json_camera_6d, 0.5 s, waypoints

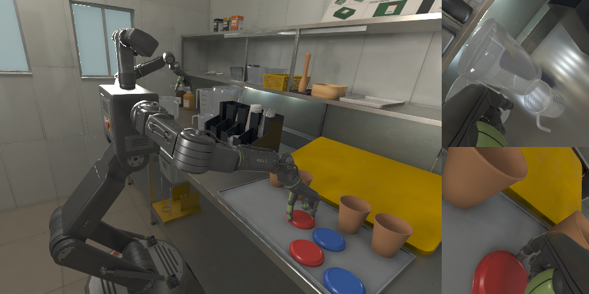R 276 234 796, -1 98 20, 96 -5 28, 51, tips 15 2 125, 14 92 125, 6 44 68, -10 41 60, -21 40 55. L -242 -382 1555, -13 86 50, -88 13 -46, 69, tips 15 12 123, 15 -101 125, 6 -43 74, -9 -41 66, -21 -39 59. Base. Camera 512, 6 -93 -36
{"right": {"position": [0.276, 0.234, 0.796], "rotation": [-0.288, -0.196, 0.937, 0.957, -0.047, 0.285], "gripper": 0.051, "thumb": [0.015, 0.002, 0.125], "index": [0.014, 0.092, 0.125], "middle": [0.006, 0.044, 0.068], "ring": [-0.010, 0.041, 0.060], "little": [-0.021, 0.040, 0.055]}, "left": {"position": [-0.242, -0.382, 1.555], "rotation": [0.465, 0.495, -0.734, -0.875, 0.133, -0.465], "gripper": 0.069, "thumb": [0.015, 0.012, 0.123], "index": [0.015, -0.101, 0.125], "middle": [0.006, -0.043, 0.074], "ring": [-0.009, -0.041, 0.066], "little": [-0.021, -0.039, 0.059]}, "base": [0.000, 0.000, 0.000]}

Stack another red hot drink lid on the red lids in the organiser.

{"right": {"position": [0.277, 0.220, 0.791], "rotation": [-0.288, -0.196, 0.937, 0.957, -0.047, 0.285], "gripper": 0.036, "thumb": [0.015, 0.009, 0.125], "index": [0.015, 0.084, 0.126], "middle": [0.006, 0.044, 0.066], "ring": [-0.010, 0.041, 0.059], "little": [-0.021, 0.041, 0.054]}, "left": {"position": [-0.242, -0.382, 1.555], "rotation": [0.465, 0.495, -0.734, -0.875, 0.133, -0.465], "gripper": 0.069, "thumb": [0.015, 0.012, 0.124], "index": [0.015, -0.105, 0.124], "middle": [0.006, -0.044, 0.074], "ring": [-0.009, -0.040, 0.065], "little": [-0.021, -0.039, 0.059]}, "base": [0.000, 0.000, 0.000]}
